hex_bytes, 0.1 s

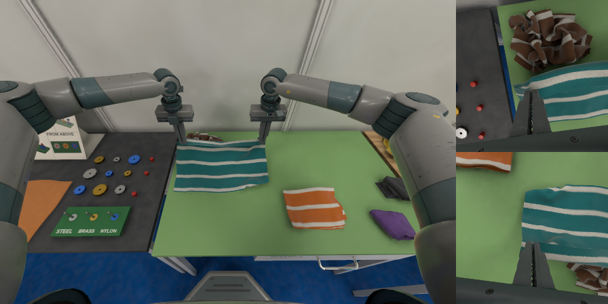R 149 513 528, 0 100 0, -100 0 -1, 3. L -195 512 524, 0 100 1, 100 0 1, 3. Base. Head 0 48. Camera 1469, 0 75 67, 100 0 0

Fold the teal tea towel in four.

7DA8007B7800800800F4082D7FF7B68177F9802F44800800800800800
